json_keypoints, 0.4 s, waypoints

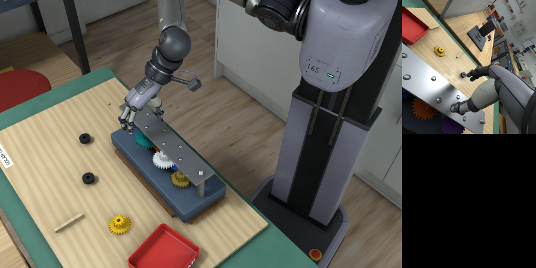R 458 -276 1024, 0 -1 -100, 94 -33 1, 67, tips 13 0 104, 20 79 105, 5 79 106, -8 34 55. Base. Camera 928 239 1730, -54 -40 -74, -60 80 1
{"arm": {"points": [458.0, -274.9, 1144.0, 417.5, -261.5, 1023.7, 499.3, -290.3, 1024.3], "thumb": [12.6, -0.3, 104.3], "index": [20.3, 78.7, 105.5], "middle": [5.1, 79.3, 105.6], "ring": [-8.3, 34.1, 55.3]}, "base": [0.0, 0.0, 0.000]}

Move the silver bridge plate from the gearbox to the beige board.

{"arm": {"points": [445.9, -229.6, 1118.9, 404.2, -220.1, 998.7, 488.3, -240.8, 999.1], "thumb": [12.6, 0.1, 104.3], "index": [20.3, 78.4, 105.4], "middle": [5.0, 79.0, 105.5], "ring": [-8.3, 34.1, 55.4]}, "base": [-0.1, 0.0, 0.000]}
